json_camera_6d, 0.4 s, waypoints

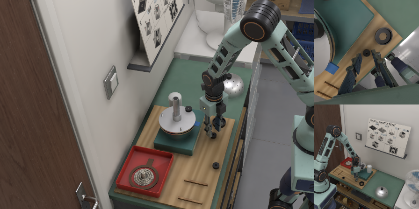R 224 98 1701, 8 71 70, 80 -47 38, 36. Base. Camera 2188, -8 -71 -70
{"arm": {"position": [0.224, 0.098, 1.701], "rotation": [-0.594, -0.531, 0.604, 0.801, -0.466, 0.377], "gripper": 0.036}, "base": [0.000, 0.000, 0.000]}

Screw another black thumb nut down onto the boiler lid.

{"arm": {"position": [0.226, 0.114, 1.716], "rotation": [-0.600, -0.522, 0.606, 0.795, -0.470, 0.383], "gripper": 0.036}, "base": [0.000, 0.000, 0.000]}
